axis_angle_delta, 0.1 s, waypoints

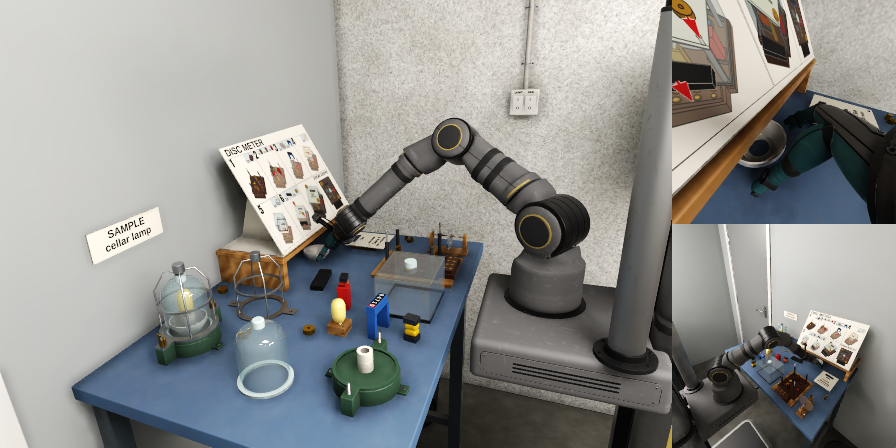R 631 -180 23, 61 2 -79, 3 -100 0, 81, tips 13 -10 103, 18 89 104, 3 90 105. Base. Camera 89 897 532, 40 -85 -33, -91 -40 -6

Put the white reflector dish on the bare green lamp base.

position: 0.2 0.0 0.0; rotation: -0.03 -0.96 -0.29 1.0; thumb: 0.0 0.0 0.0; index: 0.0 0.0 0.0; middle: 0.0 0.0 0.0
base: 0.0 0.0 0.0
